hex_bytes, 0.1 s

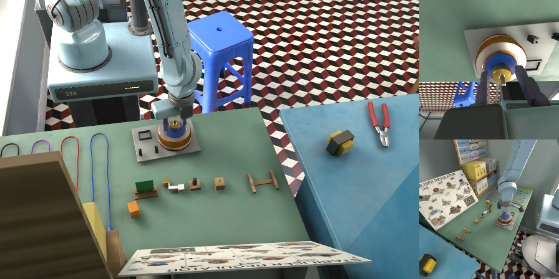R -35 798 702, 0 100 0, -92 0 -39, 42. Base. Camera 875, 4 78 63, 100 -5 0

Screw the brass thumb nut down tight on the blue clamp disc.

7C680B8007EE8135336B2800800800
